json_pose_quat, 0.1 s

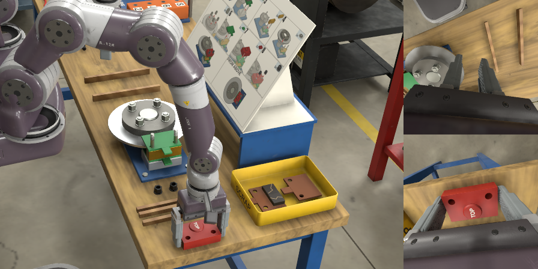R 366 -371 17, 0 0 -100, -100 4 0, 94. L 332 175 190, 0 0 -100, 54 84 0, 31. Base. Camera -112 -1325 1070, 35 72 -59, 91 -40 6
{"right": {"position": [0.366, -0.371, 0.017], "rotation": [0.001, -0.692, 0.722, 0.001], "gripper": 0.094}, "left": {"position": [0.332, 0.175, 0.190], "rotation": [0.002, -0.281, -0.960, 0.001], "gripper": 0.031}, "base": [0.000, 0.000, 0.000]}

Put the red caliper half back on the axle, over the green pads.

{"right": {"gripper": 0.054}}
